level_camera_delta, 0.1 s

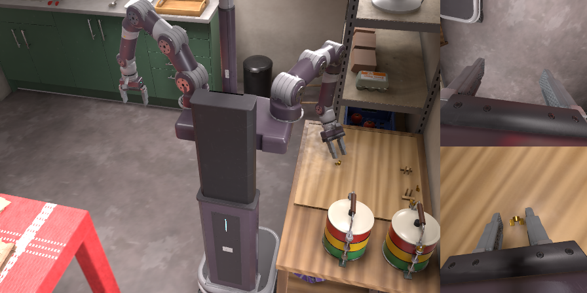R 475 1331 1406, 29 76 -58, -90 1 -43, 40. L -452 1129 1607, 0 100 0, -96 0 27, 94. Base. Camera 1396, -3 67 75, 100 5 0

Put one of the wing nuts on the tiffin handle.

R500504499500499500500 L500500500500500500500 B500500500
